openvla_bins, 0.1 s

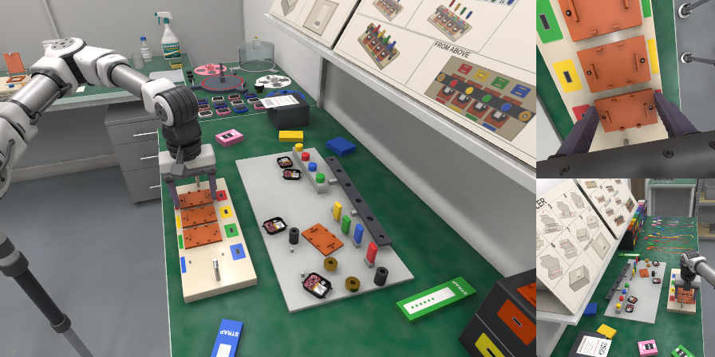R -167 43 738, 2 80 59, -96 19 -22, 73. Base. Camera 506, -2 -80 -59

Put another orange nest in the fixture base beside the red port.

128 130 129 128 128 128 154 128 128 128
